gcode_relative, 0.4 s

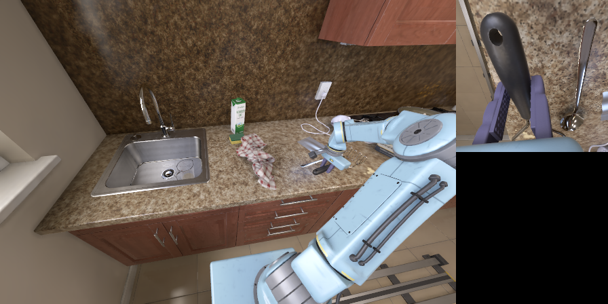R 443 -346 985, 1 0 -100, 97 23 1, 25. Base. Head -9 41. Camera 23 172 1505, 74 -11 -66, -15 -99 0

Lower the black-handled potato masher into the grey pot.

G91 G1 X8.2 Y3.9 Z41.7 A-0.3 B0.1 C10.5 S1.3
